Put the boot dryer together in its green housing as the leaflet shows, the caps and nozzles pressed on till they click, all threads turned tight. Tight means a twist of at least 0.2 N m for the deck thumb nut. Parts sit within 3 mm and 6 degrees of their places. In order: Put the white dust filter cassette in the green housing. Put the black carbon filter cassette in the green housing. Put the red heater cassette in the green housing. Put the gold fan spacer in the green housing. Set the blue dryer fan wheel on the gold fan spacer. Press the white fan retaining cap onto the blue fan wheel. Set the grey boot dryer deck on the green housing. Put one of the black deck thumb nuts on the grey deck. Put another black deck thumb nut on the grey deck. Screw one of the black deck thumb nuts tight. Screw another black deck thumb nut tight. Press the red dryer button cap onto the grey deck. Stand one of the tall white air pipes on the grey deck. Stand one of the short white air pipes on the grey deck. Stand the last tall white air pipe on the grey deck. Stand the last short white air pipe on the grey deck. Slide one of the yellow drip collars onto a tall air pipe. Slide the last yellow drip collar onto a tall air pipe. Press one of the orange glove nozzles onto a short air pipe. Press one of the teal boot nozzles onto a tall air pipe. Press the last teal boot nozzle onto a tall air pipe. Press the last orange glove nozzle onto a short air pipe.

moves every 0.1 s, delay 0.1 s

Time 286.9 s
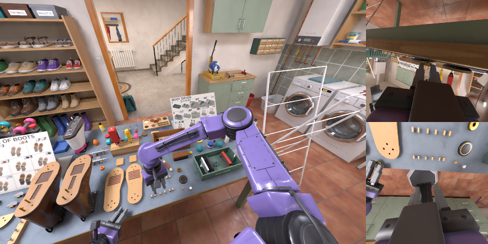C536 R473651322509598485584500554034e546565334 L428682312520537591402500521017e378596227

L501505501
L500503501
hold
hold
L500500500500500500511
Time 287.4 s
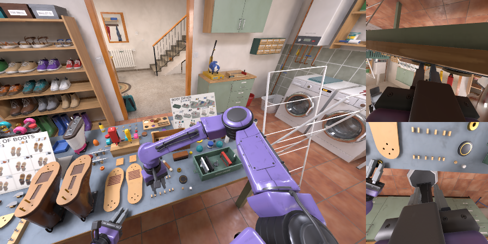C536 R473651322509598486584500554034e545565334 L428683313520537591402500522017e378597227

L500498500499500499500
L500488499499500497500
L500475498499502492500
L500458493500507483500
L498445488501512475500
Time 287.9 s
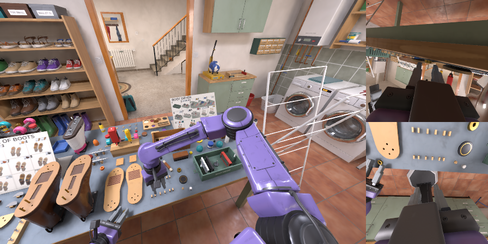C536 R473651322509598485584500554034e546565334 L428680312521537590402503522028e377595226

L492437483502518474500e486462460
R498501499 L486436479504522479510e490456466
R489506497500503500500 L480439476506526489500e495449475
R477513494500507500500 L475443475507528497500e500449483
R462521490500513500500 L469447474508529505500e504448488
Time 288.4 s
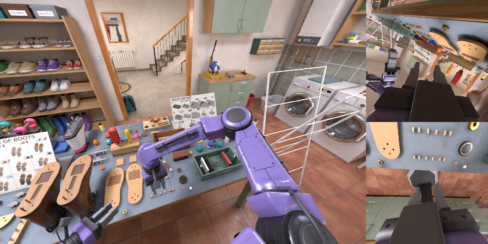C536 R471652321509598485585500553034e542566334 L423654305554522581417529548038e372576210

R449527486500516500500 L464451473508530511500e507451489
R442532483500518500500 L458454471508530518500e509454490
R440534482500519501500 L455458471508529522500e511457492
R440535482501520501500 L452461471508529526500
R441536483501520501500 L450464472508529528500
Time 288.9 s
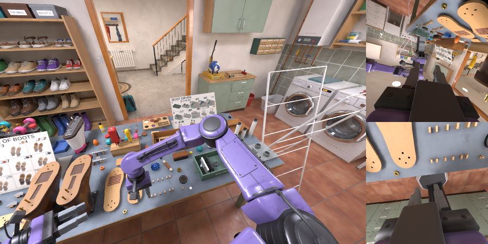C536 R453662316507598483594499534034e525572331 L409635295577526559437510577038e375559206

R445536485501518501500e452534472 L448466473507529530500
R450535486500517501500 L446469473507529531500
R462530490500513502500 L445471473507529532500
R475523493501510502500 L444473474507529532500
R487514497 L444474475506529532500
